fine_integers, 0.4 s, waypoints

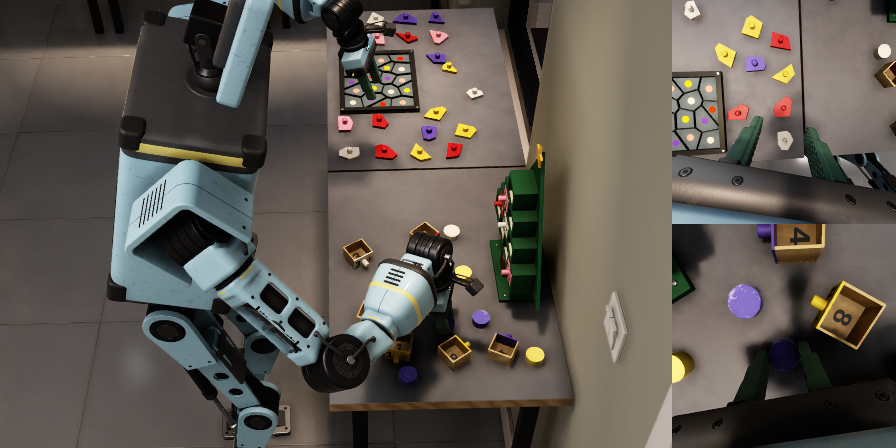R 478 -144 25, 20 -5 -98, -26 -97 0, 36. L 347 398 202, 33 -9 -94, -25 -97 0, 51. Base. Camera 283 -1342 1639, -1 67 -74, 100 -1 -3
47796,-14383,2481,30705,-4040,3289,3558,34658,39838,20212,30245,-3910,5298,5073,0,0,0

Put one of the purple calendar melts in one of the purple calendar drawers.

49411,-15469,7238,30673,-4447,3195,3370,34651,39830,20202,30245,-3910,5297,5073,0,-1,0
